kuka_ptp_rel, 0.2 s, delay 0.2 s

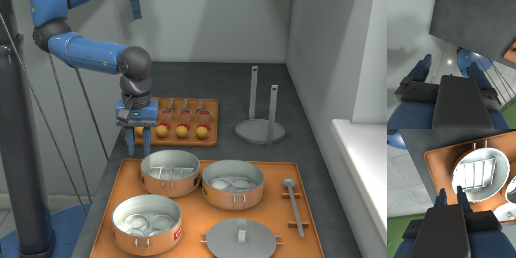R joints 49 -8 104 0 -96 -129, 280 -444 918, 0 0 -100, 99 -17 0, 28. L joints 32 -15 139 0 -113 -32, 303 356 1072, 15 9 -99, 1 -100 -9, 94. Torso joints 845. Base. Camera 274 -1475 1494, 12 88 -45, 99 -13 0

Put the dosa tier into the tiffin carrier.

R: PTP_REL {A1 -0.07, A2 0.18, A3 -0.27, A4 -0.02, A5 0.02, A6 0.07}
R: GRIP(35.0)
L: PTP_REL {A1 -0.31, A2 0.11, A3 -0.10, A4 -0.12, A5 -0.04, A6 0.25}
